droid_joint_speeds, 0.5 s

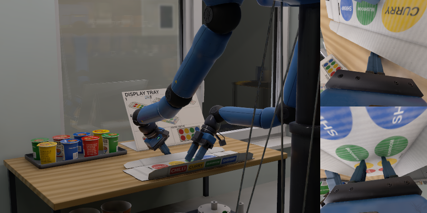R joints -18 8 82 35 -78 -75, 465 42 841, 2 60 -80, -100 2 -1, 45. L joints -2 36 37 37 -76 -10, 614 65 835, -1 -59 -81, 2 81 -59, 0. Torso joints 750. Base. Camera -1017 1155 1357, 83 -54 -16, -54 -84 -2

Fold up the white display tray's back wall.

[0.00, 0.00, 0.00, 0.00, 0.00, 0.00, 0.51, 0.00, -0.26, 0.59, -0.04, -0.27, 0.20, 1.00, 0.000, 0.000, 0.000, 0.000]
